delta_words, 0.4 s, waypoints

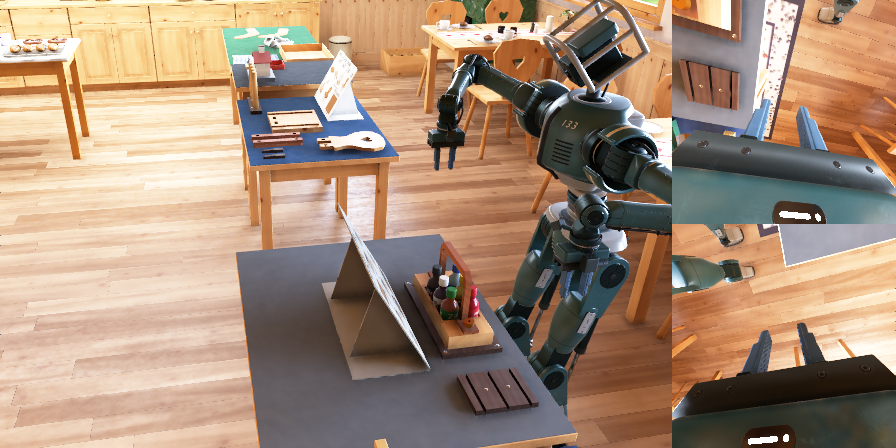R 365 843 1980, 0 100 -1, -98 0 -21, 37. L 562 847 1258, 0 100 0, 98 0 20, 37. Base. Camera 1904, 1 47 88, 100 -1 0

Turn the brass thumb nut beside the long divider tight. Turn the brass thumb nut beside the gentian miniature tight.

R away 1 tipaway 0 L right 0 B500500500
